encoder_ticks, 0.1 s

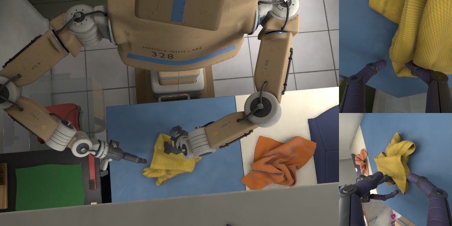R joints 96 59 -120 111 -17 9 -107, 426 -186 919, 29 71 -64, -24 -59 -77, 43, tips 0 -30 146, 0 30 146. L joints 93 -10 -116 68 -47 25 -36, 356 -65 840, -20 -32 -93, 85 -52 0, 33, tips 0 25 146, 0 -25 146. Torso joints 493. Base. Camera 395 -70 1972, -12 1 -99, 8 100 0
3145,2725,678,3315,1855,2152,830,43,0,-30,146,0,30,146,3102,1930,725,2816,1509,2329,1641,33,0,25,146,0,-25,146,493,0,0,2048

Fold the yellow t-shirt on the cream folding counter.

3145,2725,678,3315,1855,2152,830,44,0,-31,146,0,30,146,3098,1929,723,2815,1510,2327,1640,34,0,26,146,0,-25,146,493,0,0,2048
